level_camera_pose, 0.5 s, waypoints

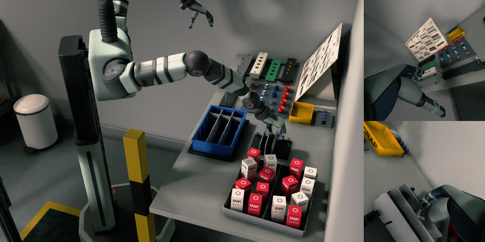R 348 1013 1296, 7 100 0, 98 -7 -18, 10, tips 12 28 104, 17 51 105, 4 51 106, -11 51 102. L 64 731 1780, 0 100 0, -99 0 -16, 81, tips 13 10 103, 18 -89 104, 3 -89 105, -11 -90 102. Base. Camera 1076, -2 58 81, 100 3 0
R587753574507600500598493482010t500500500i500500500m500500500r500500500 L516683695500600500401500484081t500500500i500500500m500500500r500500500 B500500500

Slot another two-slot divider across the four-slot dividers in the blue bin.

R587753574507600500598493482000t501508499i501492500m500491499r500491500
